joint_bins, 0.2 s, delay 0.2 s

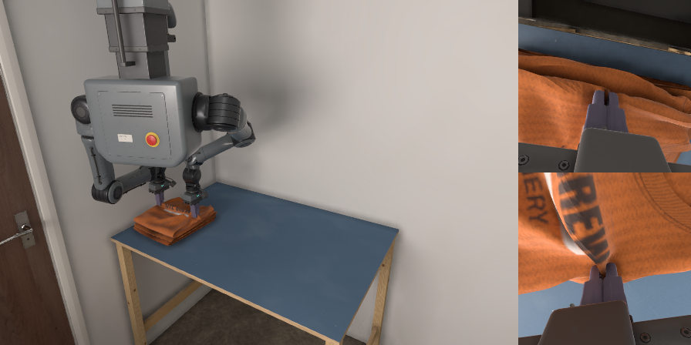R joints 65 0 -113 77 -62 -20 97, 362 36 88, 1 0 -100, 94 -34 1, 5. L joints 1 5 -4 91 -1 -89 75, 443 268 89, 3 8 -100, 94 -34 0, 3. Torso joints 617. Base. Camera -1023 -615 892, 90 22 -37, 23 -97 -1

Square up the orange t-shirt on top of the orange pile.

128 126 129 126 127 128 128 0 128 131 126 128 129 129 129 0 128 128 128 128
